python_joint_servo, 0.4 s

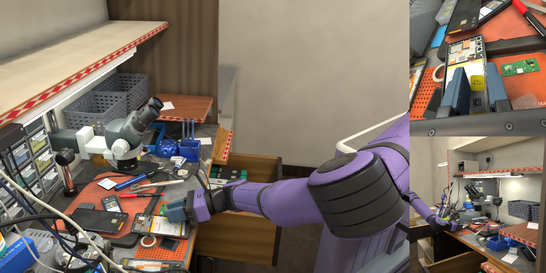R joints -10 93 -51 110 13 -69 -112, 791 -444 39, 82 -50 -28, -55 -82 -17, 24. Camera 1083 171 646, -48 -73 -48, -83 55 -1
arm.servo_j([-0.174, 1.620, -0.892, 1.918, 0.227, -1.208, -1.948])
arm.gripper.move(0.024)

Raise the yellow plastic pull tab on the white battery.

arm.servo_j([-0.114, 1.559, -0.888, 1.919, 0.014, -1.231, -1.818])
arm.gripper.move(0.023)
